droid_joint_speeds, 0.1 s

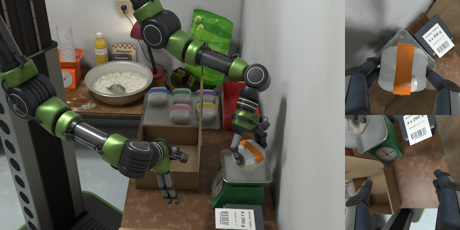R joints -6 18 67 63 -89 64, 583 -7 187, 17 44 -88, 40 -85 -35, 126, tips 0 -75 146, 12 74 147, -12 74 147. L joints 6 33 52 43 -86 61, 700 201 191, 28 -6 -96, -22 -98 0, 68, tips 0 44 145, 12 -42 146, -12 -39 147. Torso joints 829. Base. Camera 1142 -751 1098, -49 63 -60, 79 61 0

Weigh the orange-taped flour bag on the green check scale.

[0.00, 0.00, 0.00, 0.00, 0.00, 0.00, 0.00, 0.000, 0.000, 0.000, 0.000, 0.000, 0.000, 0.000, 0.000, 0.000, 0.00, 0.17, -0.57, 0.05, 0.29, -0.28, 0.58, 0.000, 0.000, 0.000, 0.000, 0.000, 0.000, 0.000, 0.000, 0.000, 0.000, 0.000, 0.000, 0.00]
